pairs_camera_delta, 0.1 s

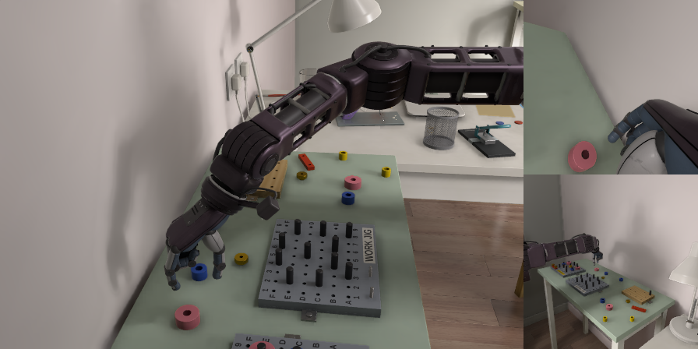R -94 148 724, 3 88 46, -93 20 -30, 31, tips 13 9 104, 13 69 105, 6 37 62, -8 34 55, -18 33 50. Base. Camera 538, -3 -88 -47

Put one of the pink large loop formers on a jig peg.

position x=-17 y=+23 z=-1 rotation rx=+0.1 ry=+1.8 rz=+1.3 grip=+1 thumb thumb_x=+0 thumb_y=+0 thumb_z=+0 index index_x=+0 index_y=+0 index_z=+0 middle middle_x=+0 middle_y=+0 middle_z=+0 ring ring_x=+0 ring_y=+0 ring_z=+0 little little_x=+0 little_y=+0 little_z=+0 | base forward=+0 left=+0 turn_left=+0.0
